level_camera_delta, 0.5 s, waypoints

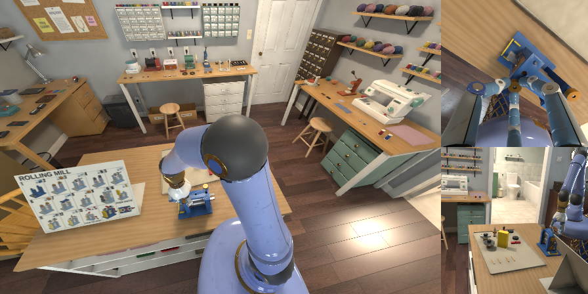R -163 639 291, 0 100 0, 94 1 33, 18, tips 0 -16 146, 15 9 147, -16 9 147. Base. Camera 784, 0 72 70, 100 0 0

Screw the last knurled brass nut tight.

R500499500500502500515t500492500i507504499m494504500 B500500500
